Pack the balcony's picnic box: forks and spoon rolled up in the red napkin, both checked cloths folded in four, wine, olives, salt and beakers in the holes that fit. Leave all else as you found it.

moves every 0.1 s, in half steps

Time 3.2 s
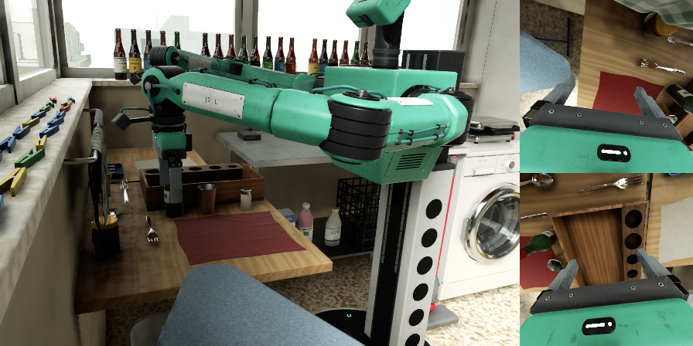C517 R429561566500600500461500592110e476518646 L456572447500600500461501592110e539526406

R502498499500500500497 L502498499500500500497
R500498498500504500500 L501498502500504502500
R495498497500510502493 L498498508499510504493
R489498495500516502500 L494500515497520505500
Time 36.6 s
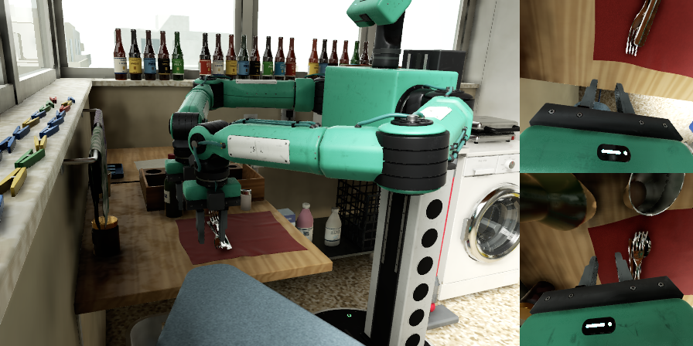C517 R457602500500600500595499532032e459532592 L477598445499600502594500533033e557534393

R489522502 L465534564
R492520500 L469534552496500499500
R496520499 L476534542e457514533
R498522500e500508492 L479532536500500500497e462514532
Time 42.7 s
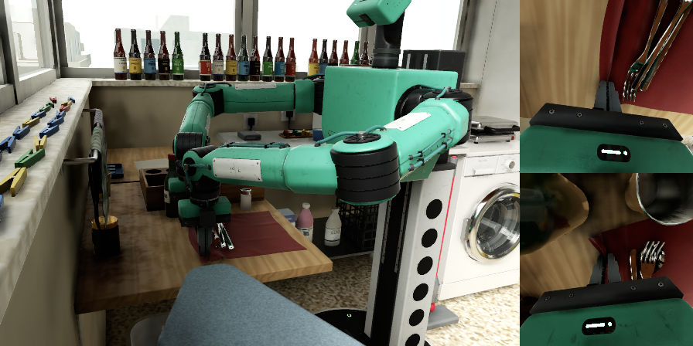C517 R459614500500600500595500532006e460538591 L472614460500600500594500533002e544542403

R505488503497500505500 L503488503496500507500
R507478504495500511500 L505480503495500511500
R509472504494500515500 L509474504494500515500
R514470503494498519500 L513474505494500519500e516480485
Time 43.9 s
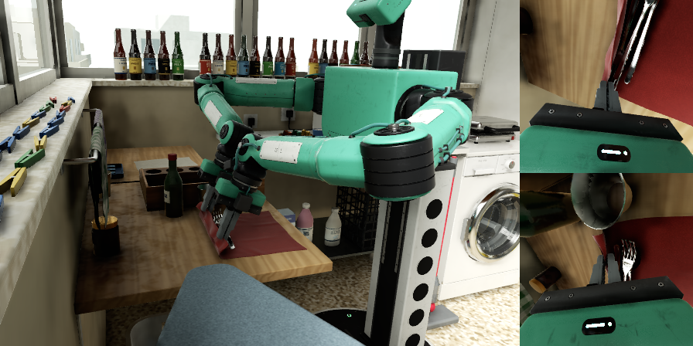C517 R469604504463592487587539530006e459530596 L482605464463592488587539530002e554537395

R522500509496500518500 L527498508494500517500
R519500506495500513500e499496494 L523496507495500513500
R515500506496502509500e499498494 L517498506496500509500
R509498504
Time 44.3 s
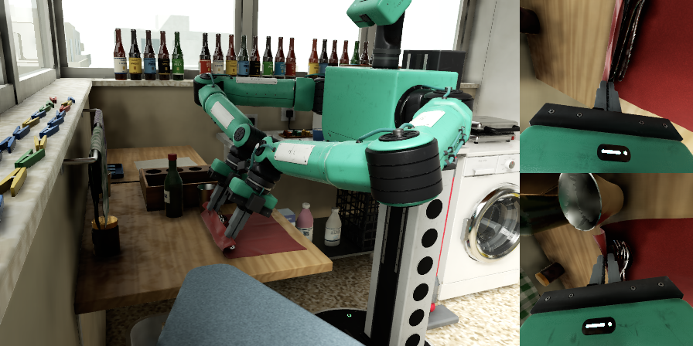C517 R472604505455588485583548528006e459530595 L486605465455588485583548529002e556539394

R505500503500500502500
R502498500
L501498502
L503498503500500502500
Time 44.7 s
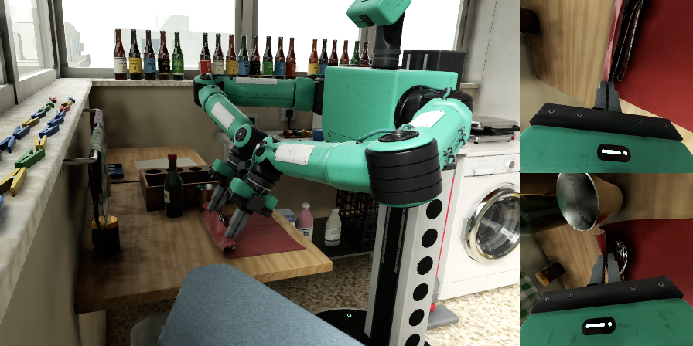C517 R472604505454588484583548529006e459530594 L486605465455588485583548529002e556539394

hold
L502498500
L502498500
R505498503500500502500 L506498501
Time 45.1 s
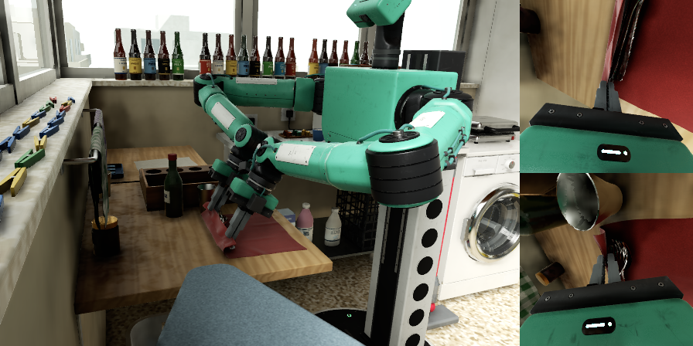C517 R472604505454588484583548529006e459530594 L486605465454587485583549529002e556539394

R509500504499500504500 L511498505500500502500
R515500506499500506500 L517500506497500505500
R519500506499500506500 L521502507496500507500
R521502509496500507500 L521502509498500508500
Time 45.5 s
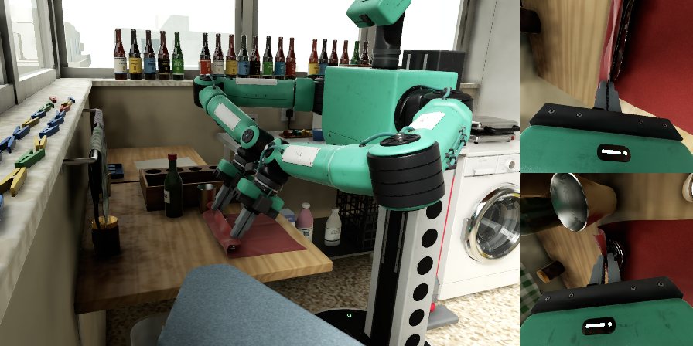C517 R475605506451586483581552528006e459531593 L490605466451585483581552528002e557540393

R521504509496500507500 L521502509498500508500e502506500
R521504507498500508500 L521506507496500507500e500502500
R521504507498500508500 L519508506496500507500e500508502
R521508507499500506500 L519510506499500506500
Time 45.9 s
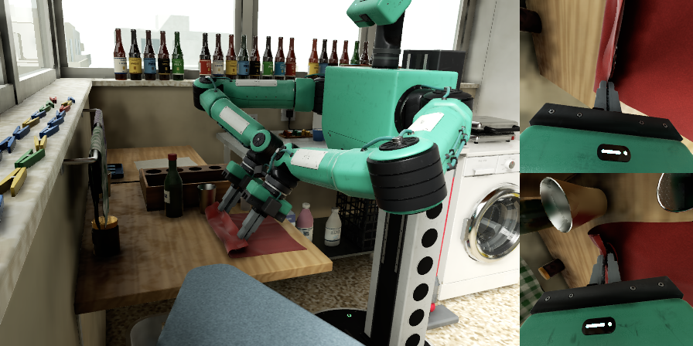C517 R479606508446582482578557527006e459532591 L493607467446582482578557527002e557541393

R519510506499500506500 L517510506499500506500
R515510506 L515510506
R509506504 L509508504
R505502503498500501500 L505502503
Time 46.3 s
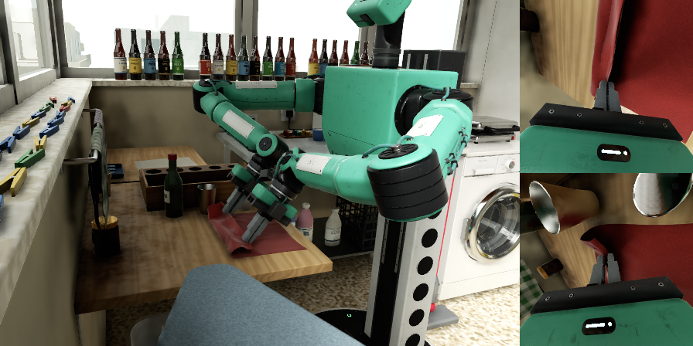C517 R482608508445581481577558527006e460535590 L496609468445581481577558526002e558544393

hold
hold
hold
R502500500 L502500500
R504502501500500500510 L502502500500500502512
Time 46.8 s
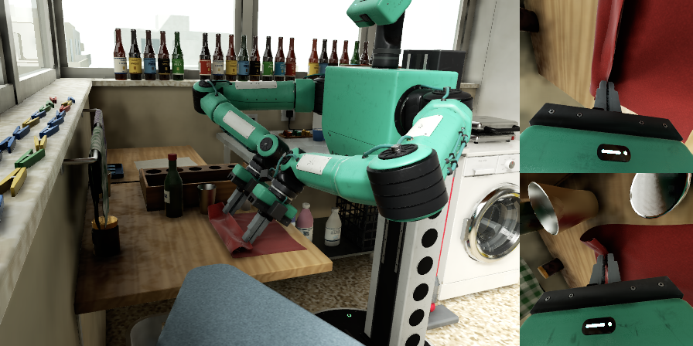C517 R482608509444581481576559526006e460535590 L496609468445581481577558526002e558544393

L503502503
R505500503500500500503 L505500503500500500505
R507498504 L507498504
R509498504 L509496504
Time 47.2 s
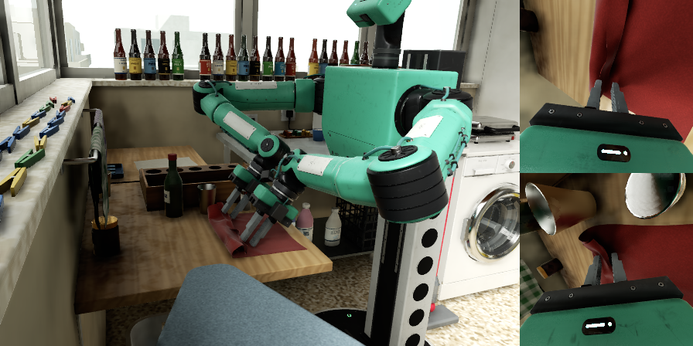C517 R483608509445581481577559526019e460535589 L497609468444581481577559526018e558545393

R513494505 L513494505
R517492506500500500504 L515492506500500500504
R519488508 L521488507
R522484509 L523484507
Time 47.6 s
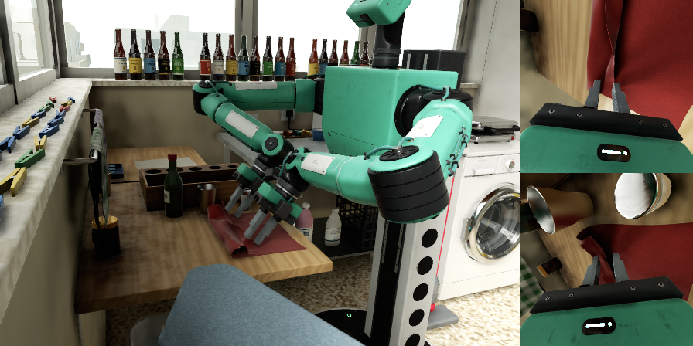C517 R486607510445581481577559526023e460535589 L500608469445581482577558526022e558545393

R525480508503500495500 L524482510501500494500
R527480508505500487505 L526480510503500486506
R535478510507500477500 L535476510507500477500
R540476513509500469500 L542474512509500471500
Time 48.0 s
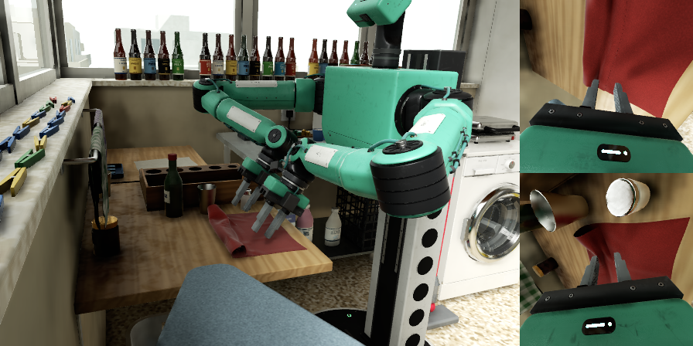C517 R491603512452586483581551528028e460534589 L505604471452586484582551528028e559542393

R542482514512500468500 L544480514512500468500e503472497
R542492514512500468500e499494514 L540490515512500466500e500480498
R538498513512500468500 L536496514512500466500e500484498
R534500512510500465500 L534498512510500467500e498492501
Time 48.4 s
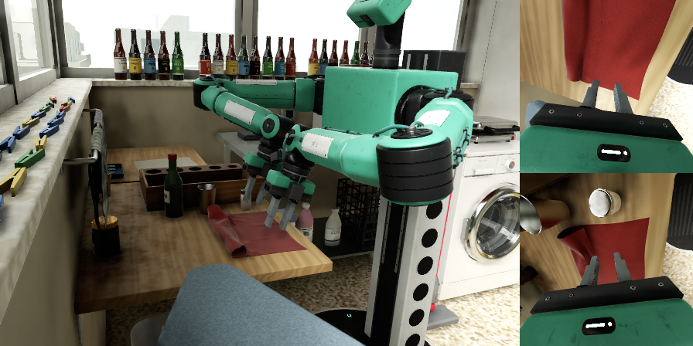C517 R500601514473596491591528531028e459532592 L514601474474596491591527531028e559537392

R532502514510500465500 L534500512510500467500
R530502513512500468500 L532500514512500468500
R524498510510500474500 L522498511510500474500
R517498506506500481500 L517498506506500481500
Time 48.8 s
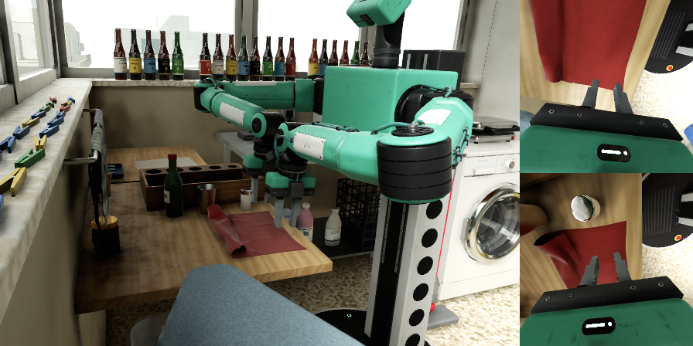C517 R505601516496600499595504532028e460535595 L519601476496600499594504533028e559537392

R509500504502500490500 L509498504
R503500503 L503498503501500496500
hold
hold
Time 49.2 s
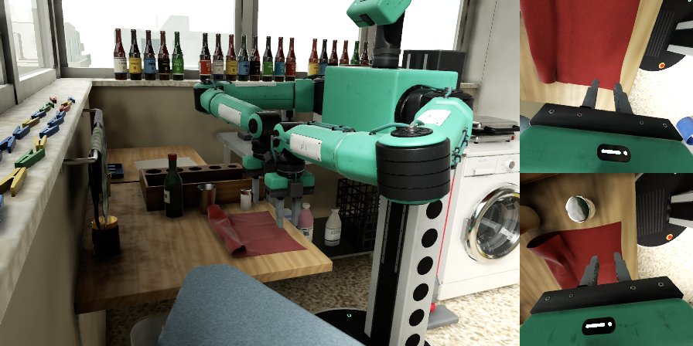C517 R506601517500600500595500532028e460536596 L520601476501600500594499533028e558537392

hold
hold
hold
R501500502
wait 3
R505512503 L507512504
R509526504 L511524505
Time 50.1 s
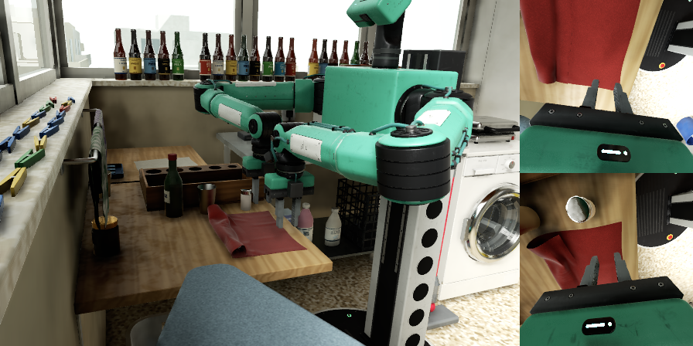C517 R507602517500600500595500532028e460536596 L521602476500600500594500533028e558538392

R511536505 L515536508
R511540505 L515540508
R509538504 L513538505
R507530504 L507530504
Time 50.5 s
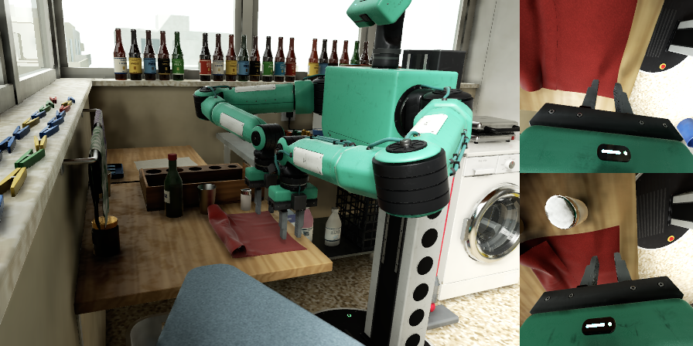C517 R508609518500600500595500532028e460542595 L523609477501600500595499533028e559543393

R503520503 L503522503
R501516502 L501516502
R502510500 L500508500
R502506500 L500504500
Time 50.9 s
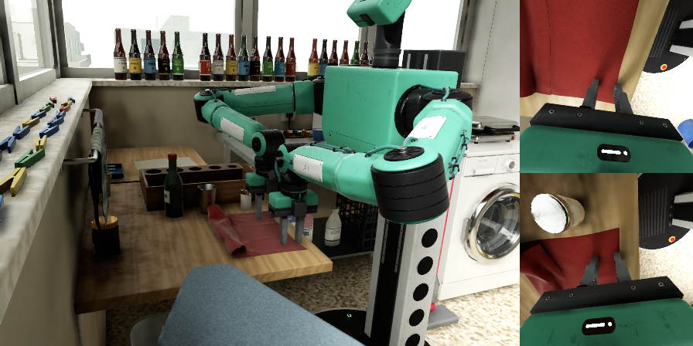C517 R509613518500600500595500532028e460544595 L524614478500600500595500533029e559545393

hold
hold
R500504500500500500495 L498502500500500500495
R498504500
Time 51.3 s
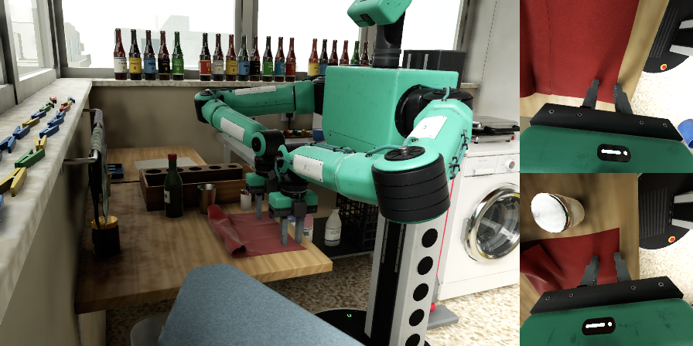C517 R509613518501600500595499533023e460544595 L523614477501600500595499533024e559545393

R496502499500500502496 L496502499500500502496
R494502501 L494502499
R494502501500500500496 L494502499500500500496
R494502499 L494502499
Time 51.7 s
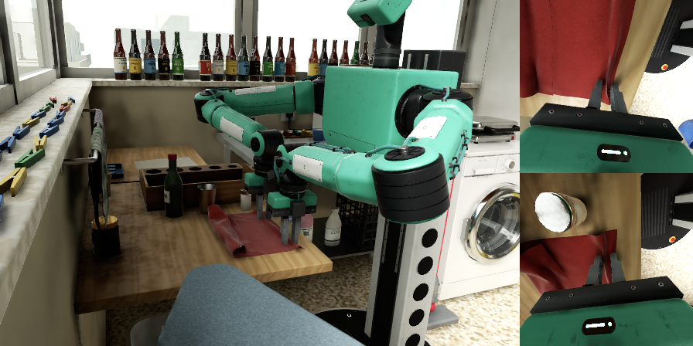C517 R508613518500600500594500533015e460544596 L523614477500600500595500532016e559545393

R496502499500500500495 L494502499500500500495
R496502499 L496502499
R496502499500500502497 L496502499500500502497
R494502499 L494502499
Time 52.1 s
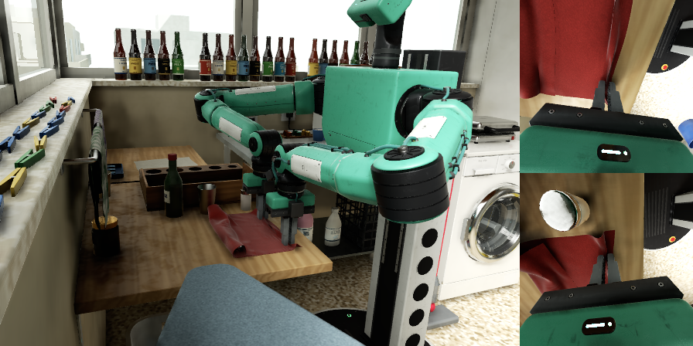C517 R507613517501600500594499533006e460543596 L522614477500600500595499532006e558545393

R496502499500500500497 L494502499500500500497
R496502501 L496502499
R498502501500500500505 L498502500500500500505
hold
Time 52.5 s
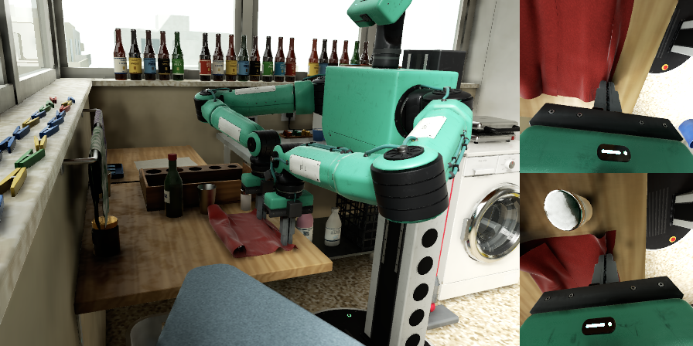C517 R506613517501600500594499533001e460543596 L521614477500600500595500532004e558545393

L500502500500500500497
R500502500500500502497
hold
hold
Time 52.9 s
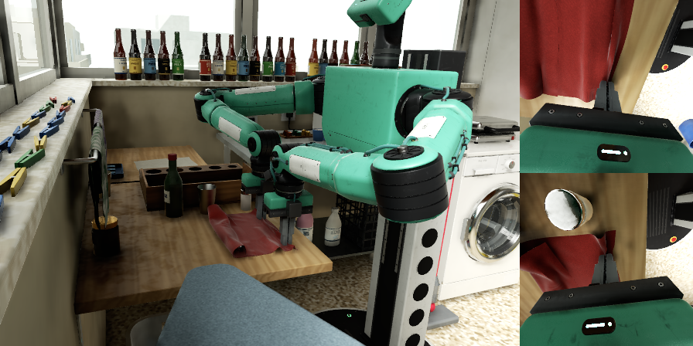C517 R506613517500600500594500533001e460543596 L521614477501600500595499532002e558545393

R500502502500500500504
hold
L500502500500498502504
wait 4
R498492500 L498490500e496486501
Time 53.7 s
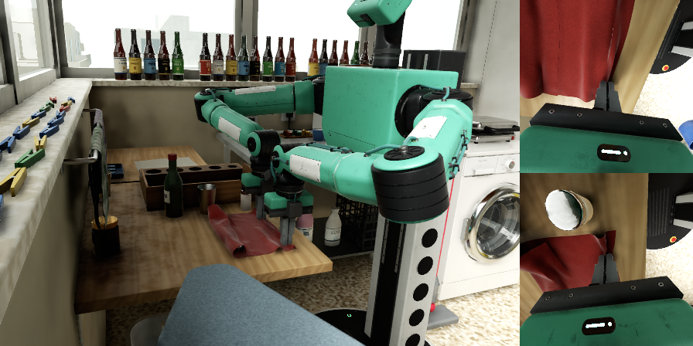C517 R506613517500600500594500533001e460543596 L521614477500600500594500533002e558545393

R494480499 L495478497e499480498
R488464497 L487464495
R484454496e497464505 L483454494500500498500
R477452493501500496500 L475452494501500496500
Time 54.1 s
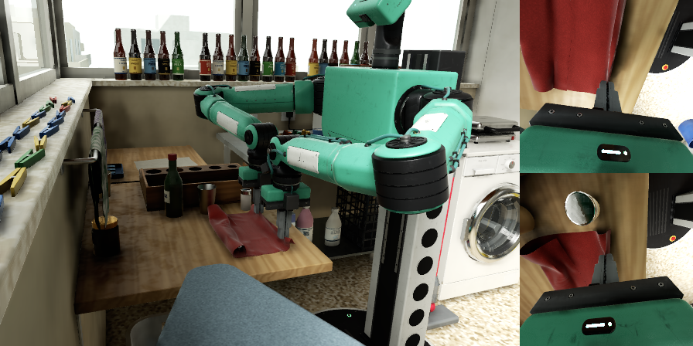C517 R504607516500600500594500533001e460539597 L518607475500600500594500533002e558540393

R471456491503500495500 L469452491501502494500
R465462490503500495500 L466460488501500494500
R464466488501500494500 L462464487501500494500
R462472487501500494500 L458472486501500494500
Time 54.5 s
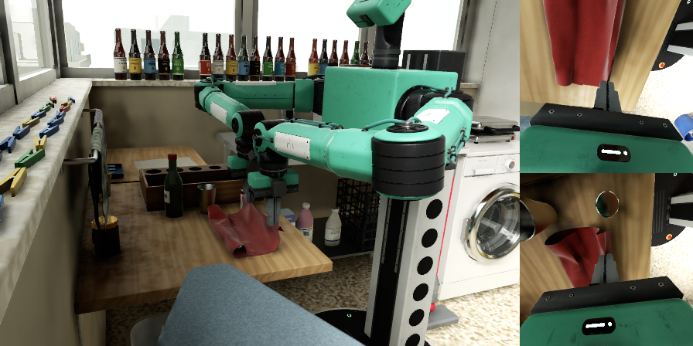C517 R496599514505600502594495533001e460534598 L510599473505600502594495533002e556536393

R458478488501500494500 L456476488501500494500
R454482487502500492500 L454480485504500493500
R454486485502500492500 L452484485504500493500
R455490483504500493500 L451490482501500494500e481492512
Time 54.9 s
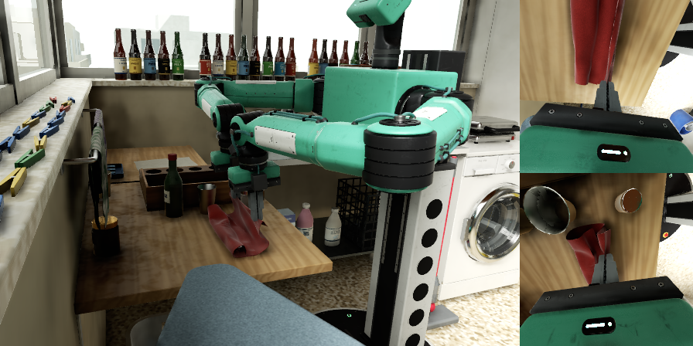C517 R487596510510599503594490533001e460533599 L500595470510599504594489532002e553534395

R456496486503500495500 L452496485501500494500
R456504486501500494500 L452504485502500492500
R456512488502500492500 L452512485502500492500
R458516486502500492500 L454518485502500492500
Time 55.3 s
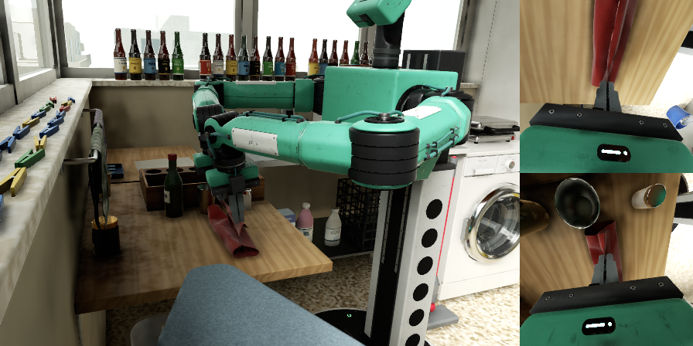C517 R477596507515599505593484532001e460534596 L490596466516599505593484532002e548534399

R462520487504500493500 L456522486503500495500
R466524488504500493500 L460528487503500495500
R467528490502500492500 L466530488502500492500
R475528492501500494500 L475528492501500494500
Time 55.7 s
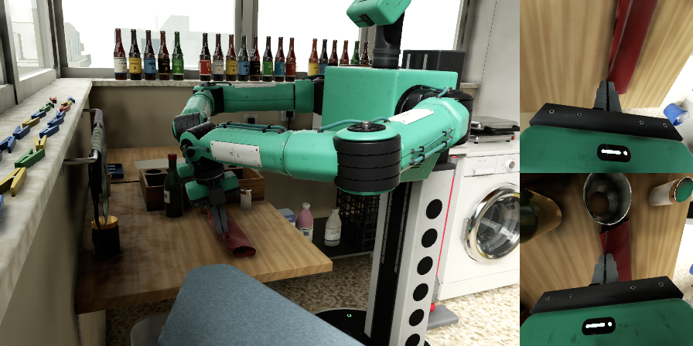C517 R469602504521597508592478532001e460538593 L481602463521597507592478532002e543538403

R484524496501500496500 L482522496501500496500
R494512499 L492512498
hold
hold
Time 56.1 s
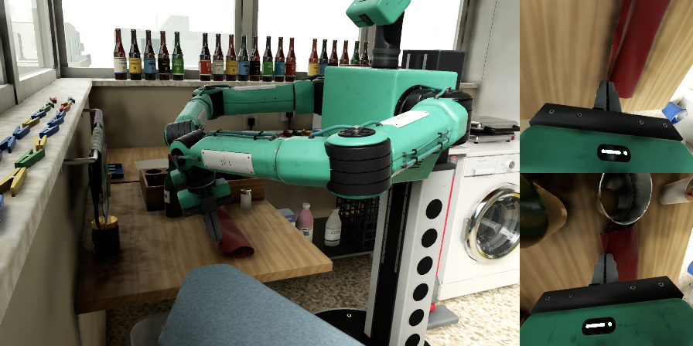C517 R467605503523597508592476532001e460540592 L479605462523597508592476532002e542540405

hold
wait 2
L500498498
hold
hold
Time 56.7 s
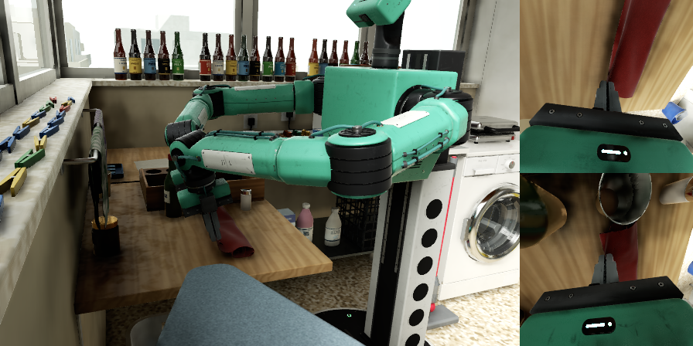C517 R467605503523597508592476532001e460540592 L478605462523597508592476532002e542540404

hold
R498500500 L500500500
R494502499 L496502499e492498506
R492506498 L490506498e489500510
R490508498 L489508495e489504510
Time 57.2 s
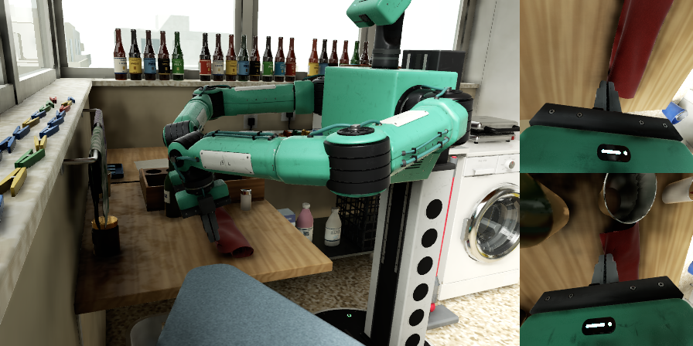C517 R466606503523597508592476532001e460540591 L477606461523597508592476532002e541540405

R490508498 L489510495e489506510
R490510498 L489510495
R490508498 L488508497
R490508498 L488508497
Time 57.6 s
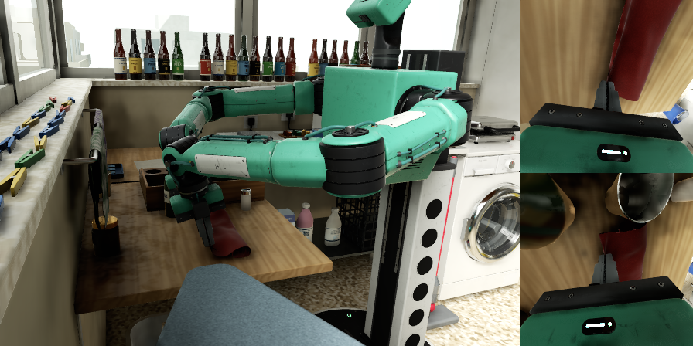C517 R463608502523597508592476532001e460541590 L474608460523597508592476532002e540541406

R489508495 L487510495
R491508496 L487510495
R492506498 L490508498500500500500
R494504501 L494504499
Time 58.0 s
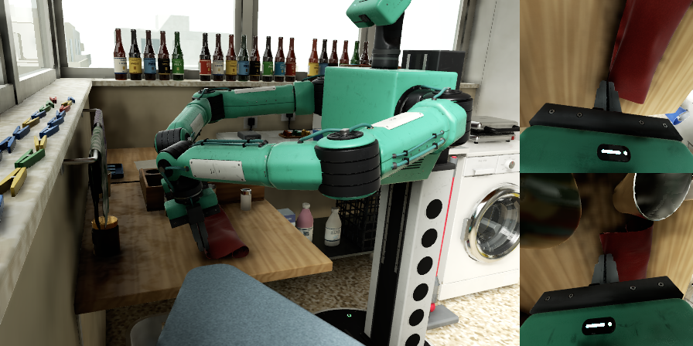C517 R461610501523597508592476532001e460542589 L472610460523597508592476532002e538542408

hold
R502500500
hold
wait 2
R501500502 L502500500
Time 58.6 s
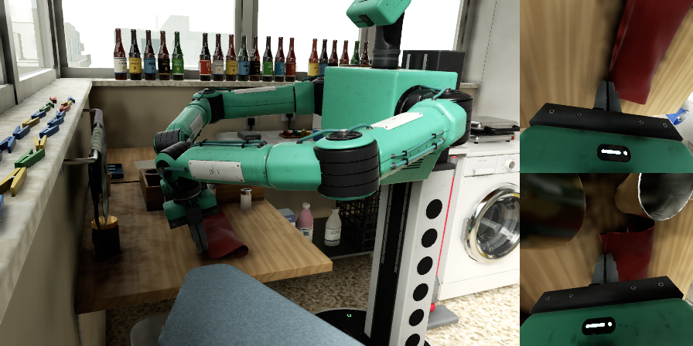C517 R460611501523597508592476532001e460543588 L471611459523597508592476532002e538542408

R500502502500500500512 L500502500500500500512
R500502500
hold
R502500500
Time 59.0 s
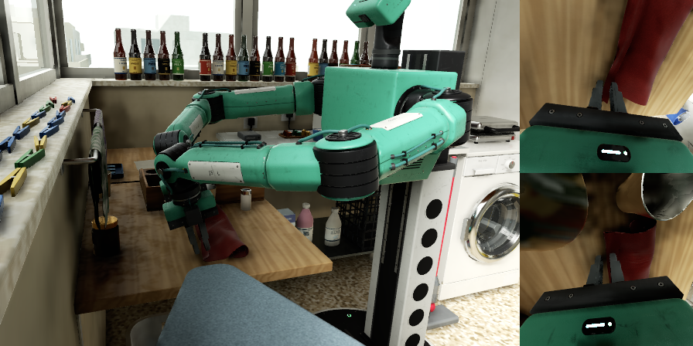C517 R460611501523597508592476532013e460543588 L471611459523597508592476532014e538542408

R501498502500500500504 L501498502500500500504
R496498499499500504500 L496498499500500502500
R492498498498500508500 L492498498499500504500
R487496495495500511500 L487496495498500508500
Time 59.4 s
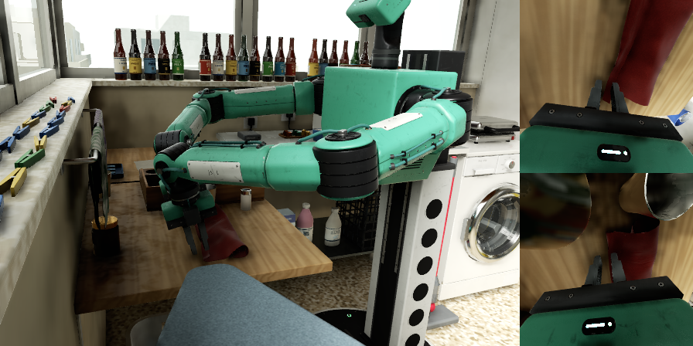C517 R459611501519598507592479532017e460543588 L470611459521597508592477532018e538542409

R483492492495500513504 L483492494496500509504
R484486490494500515500 L481486494495500511500
R486480491494500517507 L481480494495500513507
R494474490494500515500 L493472486497500514500
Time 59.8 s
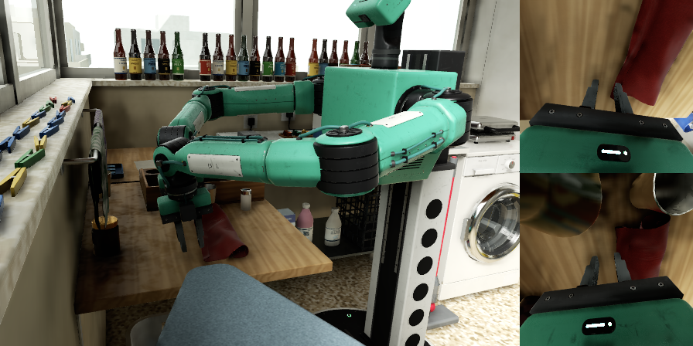C517 R455608499509600503594491533028e460540589 L465608457513599504594486532029e538541408

R505466489497500512513 L507464479495500513512
R517460481497500512500e498472489 L518454467494500517500e534472467
R528456478495500511512 L524446456494500519504e547466457
R536464476 L533448446495500513500e554468455
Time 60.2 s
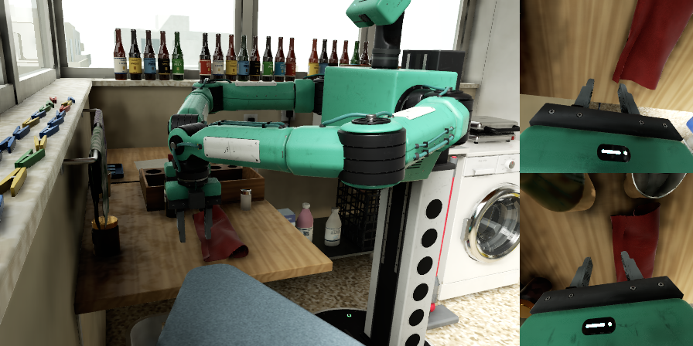C517 R459600495501600500594499533053e460534587 L469599449501600500595499532045e545535401

R545474475499500504511 L542456442499500506503
R551482475 L547464439
R557484476500500500513 L549462438
R563494484 L551462440
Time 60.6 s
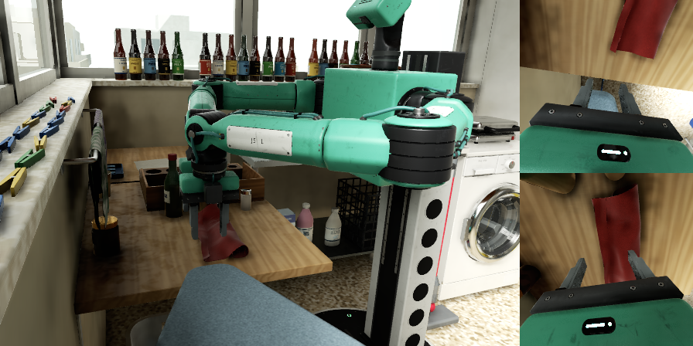C517 R470597489500600500594500533077e460533582 L479591436500600501595500532048e559531392

R564502490500500500506 L548460445
R554506496 L539464458e544480479
R542508497 L527472471498500500503e527482488
R524506502 L515484487e509494496
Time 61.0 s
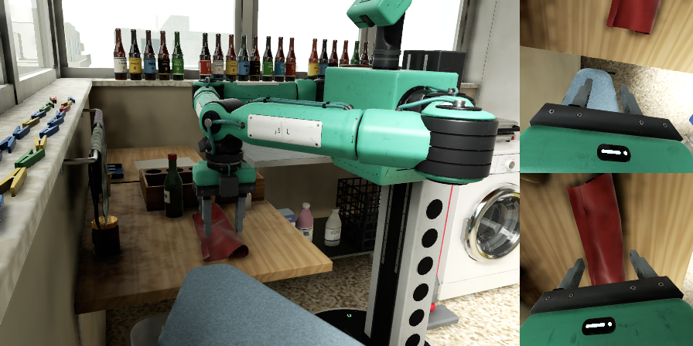C517 R480599488500600501594500533083e461533579 L486584428500600500595500533051e569527387

hold
hold
hold
hold
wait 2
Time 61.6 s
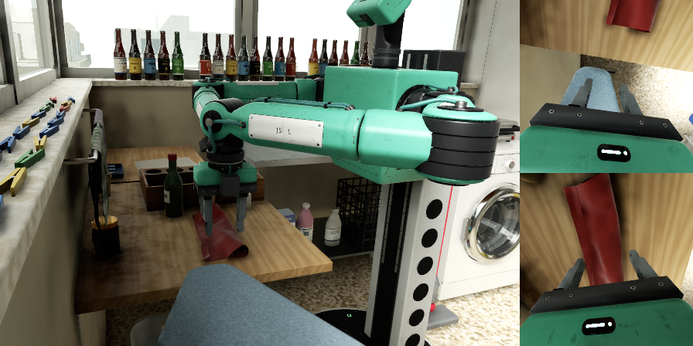C517 R480599488500600501594500533083e461533578 L486585428500600500595500532051e570528387

hold
L501496504
hold
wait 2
R503506505500500500495
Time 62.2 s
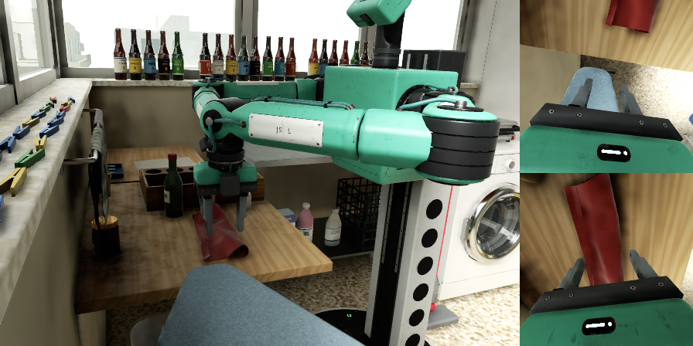C517 R480599488500600501594500533083e461533578 L486584428500600500595500532051e570528387

R505516505
R509528506500500500495
R509534504
R507534504498500500495
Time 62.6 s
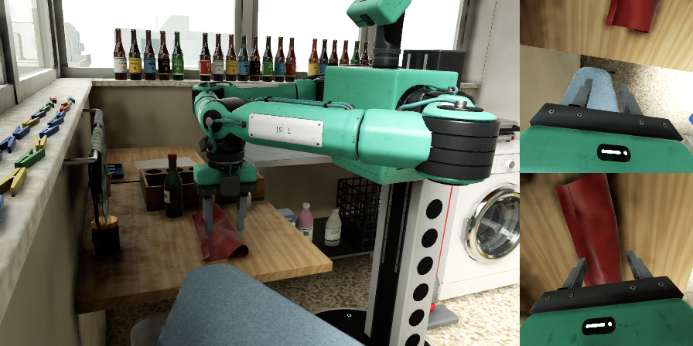C517 R482605489500600501594500533068e461536578 L486584428500600500595500532051e569528387

R505530503
R503526505500500500497
R503524503
R501518502
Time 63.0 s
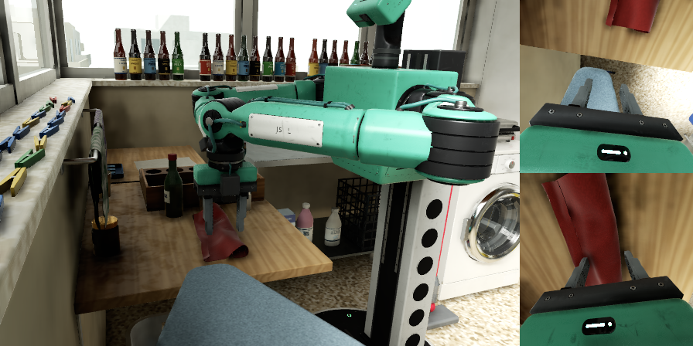C517 R482611489500600501594499533065e461540578 L486584428500600500595500532051e569528387

R501514502
R501508502
R501506502
hold
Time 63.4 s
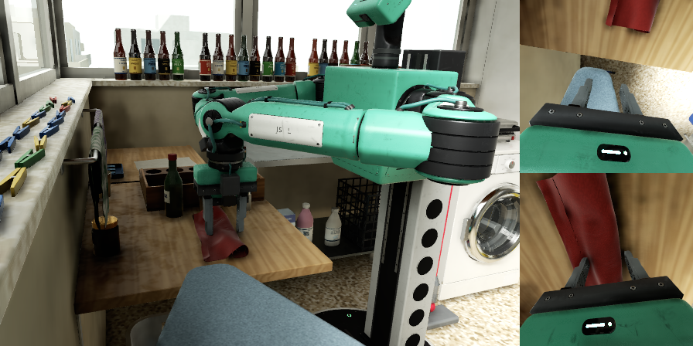C517 R482613489500600500594500533065e461541578 L486584428500600500595500532051e569528387

hold
hold
R500498502500500500497
R498498501
R498498500
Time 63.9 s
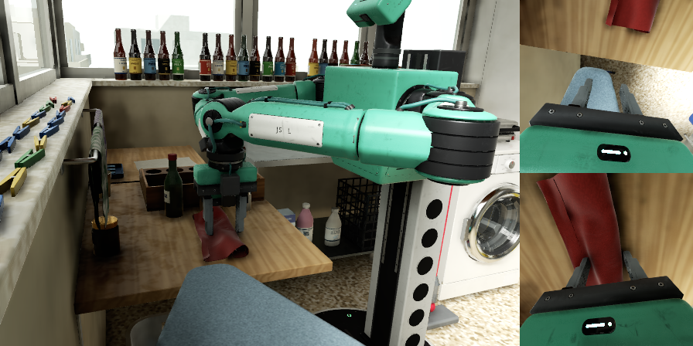C517 R482613489500600501594499533062e461541578 L486584428500600500595500532051e570528387

R498498500500500500497
hold
R498498501500500502497
R498498501
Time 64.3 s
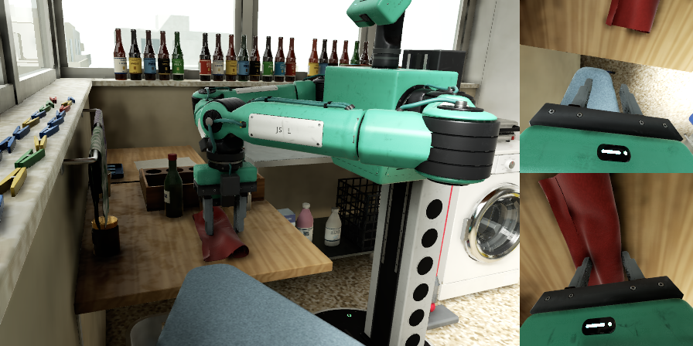C517 R481613489500600501594500533056e461541578 L486584428500600500595500532051e570528387

R498498501498500500497
hold
R500500502500500500497
hold
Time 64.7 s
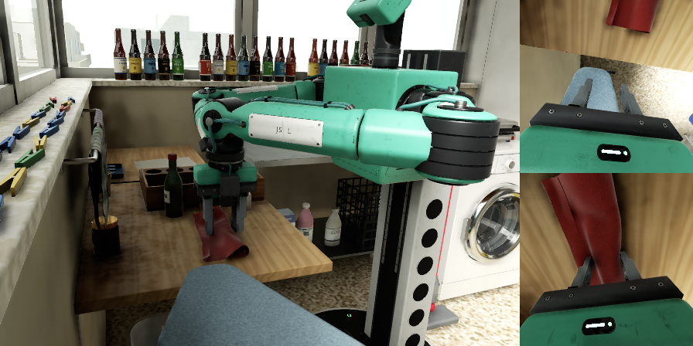C517 R481613489500600500594500533050e461541578 L486584428500600500595500532051e570528387

R501498502500500500497
hold
R501498502500500500497
hold
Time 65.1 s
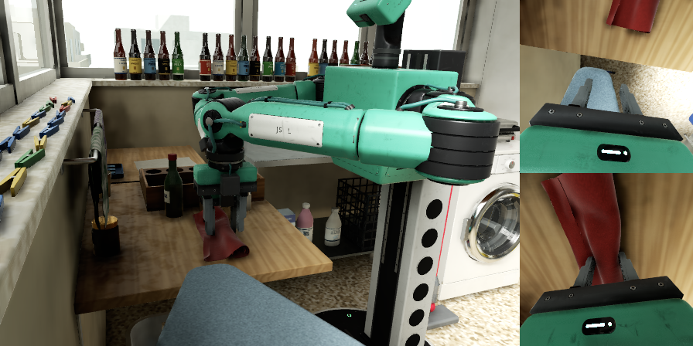C517 R481613489500600500594500533044e461541578 L486584428500600500595500532051e570528387

R500498502500500500497
hold
R501498502500500500497
hold
